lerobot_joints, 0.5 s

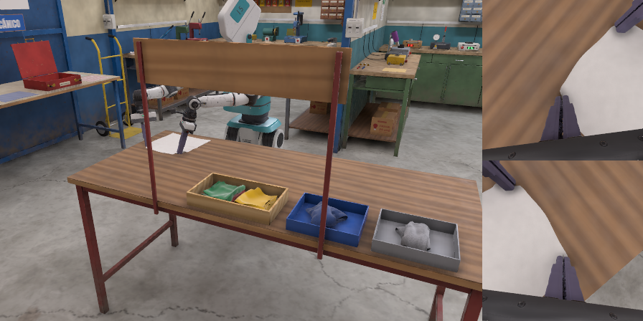R joints 63 31 -48 55 68 -83 -35, 644 -273 816, 20 25 -95, 75 -66 -2, 2. L joints 75 -8 -70 36 65 -72 -2, 639 -59 816, 22 -23 -95, -68 -74 2, 3. Torso joints 319. Base. Camera 2050 1099 1523, -80 -45 -39, -49 87 0
{"right_j1.pos": 63.5, "right_j2.pos": 31.4, "right_j3.pos": -48.4, "right_j4.pos": 55.3, "right_j5.pos": 67.6, "right_j6.pos": -82.9, "right_j7.pos": -34.8, "right_grip.pos": 2, "left_j1.pos": 74.6, "left_j2.pos": -7.7, "left_j3.pos": -69.7, "left_j4.pos": 36.0, "left_j5.pos": 64.8, "left_j6.pos": -72.1, "left_j7.pos": -1.7, "left_grip.pos": 2, "t1.pos": 318.8, "forward.pos": 0.0, "left.pos": 0.0, "turn_left.pos": 0.0}

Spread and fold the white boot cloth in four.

{"right_j1.pos": 61.4, "right_j2.pos": 36.4, "right_j3.pos": -45.4, "right_j4.pos": 63.1, "right_j5.pos": 71.6, "right_j6.pos": -84.2, "right_j7.pos": -38.4, "right_grip.pos": 4, "left_j1.pos": 73.1, "left_j2.pos": 0.4, "left_j3.pos": -68.7, "left_j4.pos": 52.1, "left_j5.pos": 64.9, "left_j6.pos": -73.1, "left_j7.pos": -1.4, "left_grip.pos": 4, "t1.pos": 318.6, "forward.pos": -0.2, "left.pos": 0.0, "turn_left.pos": 0.0}
